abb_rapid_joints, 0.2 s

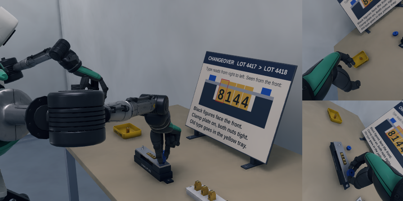R joints 122 69 -122 114 94 -41 0, 497 -205 66, 0 1 -100, 73 68 1, 18, tips 13 30 124, 24 63 125, 6 63 125, -10 41 56, -22 42 51. L joints 80 66 -56 136 63 -91 63, 437 184 165, 0 -1 -100, -100 -1 0, 51, tips 15 -14 124, 23 -80 126, 6 -79 125, -10 -40 66, -21 -39 59. Torso joints 232. Base. Camera 11 -1054 511, 46 85 -27, 88 -48 -4
T_ROB_R: MoveAbsJ [122.0,68.8,-122.0,114.3,94.4,-40.5,-0.3], vmax, fine, tool0;
T_ROB_R: g_MoveTo 17.8;
T_ROB_R: Set_thumb [13.2,30.1,123.9];
T_ROB_R: Set_index [23.9,63.0,125.0];
T_ROB_R: Set_middle [5.7,62.8,125.1];
T_ROB_R: Set_ring [-9.7,41.3,56.5];
T_ROB_R: Set_little [-21.9,41.8,51.2];
T_ROB_L: MoveAbsJ [79.7,66.5,-56.2,135.5,63.3,-91.0,63.0], vmax, fine, tool0;
T_ROB_L: g_MoveTo 50.5;
T_ROB_L: Set_thumb [15.1,-13.9,124.4];
T_ROB_L: Set_index [23.3,-79.5,125.6];
T_ROB_L: Set_middle [6.0,-79.4,125.5];
T_ROB_L: Set_ring [-10.1,-40.2,65.8];
T_ROB_L: Set_little [-21.0,-39.4,59.2];
Set_torso [231.9];
Set_base [0.0,0.0,0.0];

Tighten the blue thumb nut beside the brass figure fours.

T_ROB_R: MoveAbsJ [117.5,69.7,-116.2,121.5,69.5,-47.9,38.2], vmax, fine, tool0;
T_ROB_R: g_MoveTo 3.0;
T_ROB_R: Set_thumb [18.7,56.5,114.0];
T_ROB_R: Set_index [21.8,50.8,120.9];
T_ROB_R: Set_middle [5.5,51.4,120.3];
T_ROB_R: Set_ring [-10.3,42.3,55.9];
T_ROB_R: Set_little [-21.6,41.9,50.9];
T_ROB_L: MoveAbsJ [79.9,66.8,-56.3,135.7,63.5,-90.8,63.1], vmax, fine, tool0;
T_ROB_L: g_MoveTo 50.8;
T_ROB_L: Set_thumb [15.1,-14.0,124.4];
T_ROB_L: Set_ring [-10.1,-40.3,65.5];
T_ROB_L: Set_little [-21.4,-39.4,58.5];
Set_base [-0.1,0.1,0.0];
